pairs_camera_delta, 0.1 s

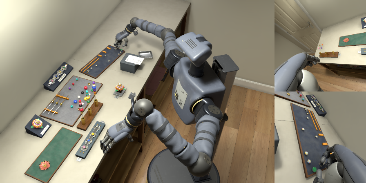R -122 -332 2340, -5 73 68, -97 13 -21, 8, tips 18 30 107, 18 64 107, 6 43 74, -10 40 66, -21 39 60. L -82 213 1288, -1 72 69, 96 -19 20, 96, tips 15 12 123, 21 -106 124, 4 -106 125, -13 -107 122, -28 -104 102. Base. Camera 1420, 1 -72 -69

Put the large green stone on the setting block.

R: position x=+1 y=+2 z=+2 rotation rx=+0.0 ry=+0.1 rz=+0.0 thumb thumb_x=+0 thumb_y=+0 thumb_z=+1 index index_x=+0 index_y=+0 index_z=+0 middle middle_x=+0 middle_y=+0 middle_z=+0 ring ring_x=+0 ring_y=+0 ring_z=-1 little little_x=+0 little_y=+0 little_z=+0 | L: position x=+0 y=+0 z=+0 | base forward=+0 left=+0 turn_left=+0.0
